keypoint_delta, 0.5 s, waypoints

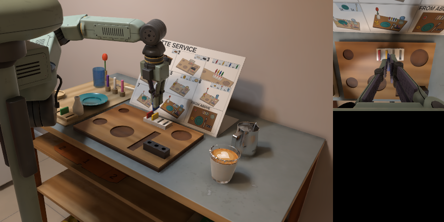R -14 436 996, 7 99 11, 81 1 -58, 6. Base. Camera 546, 2 43 90, 100 -6 0

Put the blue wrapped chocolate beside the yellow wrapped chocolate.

R519530496499500504506500499
